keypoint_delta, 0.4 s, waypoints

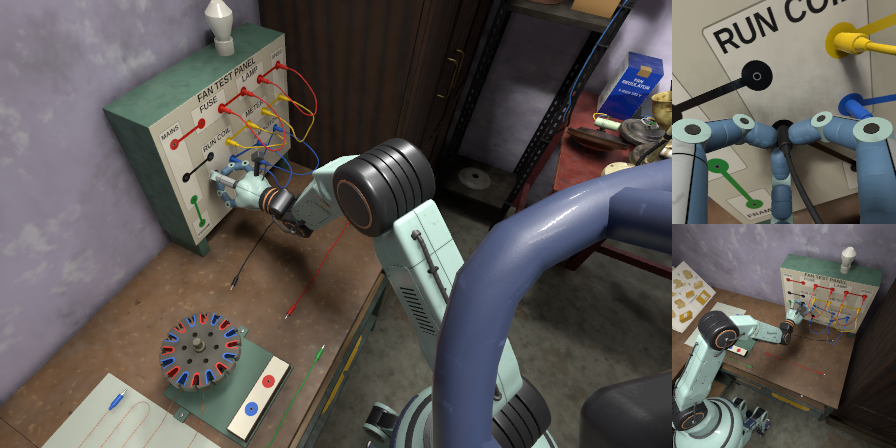R -251 632 657, -85 7 53, 38 77 51, 15, tips 0 -15 128, 14 5 130, -15 6 131. Base. Camera 852, 4 77 63, 100 -5 0

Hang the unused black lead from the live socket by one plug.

R614441423499574483527584487t500494505i504505502m497505501 B500500500
